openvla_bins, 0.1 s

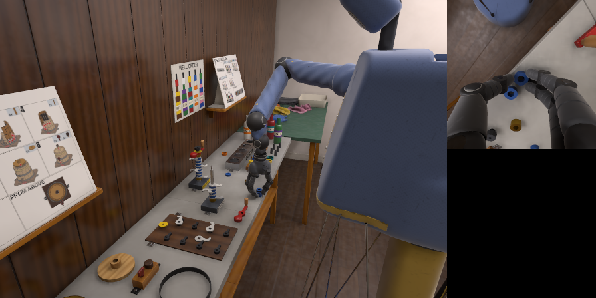R 175 212 1418, 1 93 36, -94 13 -31, 22, tips 0 -26 177, 15 18 178, -15 18 178. Base. Camera 736, -1 -93 -36

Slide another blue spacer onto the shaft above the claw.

128 128 128 128 128 128 9 128 128 128 128 128 128 128 128 128 128 128 128
